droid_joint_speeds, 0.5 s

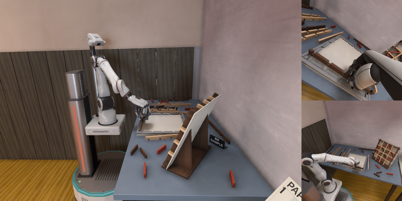R joints 54 -19 136 33 54 -97, 393 -227 65, 7 0 -100, 100 -1 7, 4, tips 22 54 176, 33 80 178, 9 79 178, -14 60 80, -31 60 72. Torso joints 350. Base. Camera 504 -1375 554, -4 96 -29, 100 3 -3

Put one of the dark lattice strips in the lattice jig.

[0.01, 0.05, 0.03, 0.06, -0.01, -0.11, 1.00, 0.000, 0.000, 0.000, 0.000, 0.000, 0.000, 0.000, 0.000, 0.000, 0.000, 0.000, 0.000, 0.000, 0.000, 0.000, 0.000, 0.000, 0.000, 0.000]
